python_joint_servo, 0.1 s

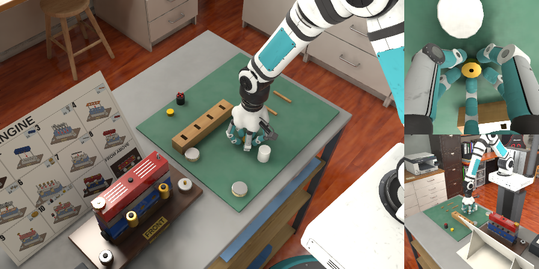R joints -1 36 119 0 25 -26, 504 6 23, 0 0 -100, 89 45 0, 34, tips 0 -25 147, 24 -8 147, 15 20 147, -15 20 147, -24 -8 147. Torso joints 757. Base. Camera 43 588 951, 47 -41 -78, -65 -76 1
arm.servo_j([-0.011, 0.630, 2.081, 0.002, 0.430, -0.456])
arm.gripper.move(0.034)
arm.move_thumb(0.000, -0.025, 0.147)
arm.move_index(0.024, -0.008, 0.147)
arm.move_middle(0.015, 0.020, 0.147)
arm.move_ring(-0.015, 0.020, 0.147)
arm.move_little(-0.024, -0.008, 0.147)
torso.move(0.757)
base.move(0.000, 0.000, 0.000)

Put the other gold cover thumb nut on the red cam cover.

arm.servo_j([-0.011, 0.631, 2.082, 0.003, 0.428, -0.457])
arm.gripper.move(0.016)
arm.move_thumb(0.000, -0.015, 0.147)
arm.move_index(0.015, -0.005, 0.147)
arm.move_middle(0.009, 0.013, 0.147)
arm.move_ring(-0.009, 0.012, 0.147)
arm.move_little(-0.014, -0.005, 0.147)
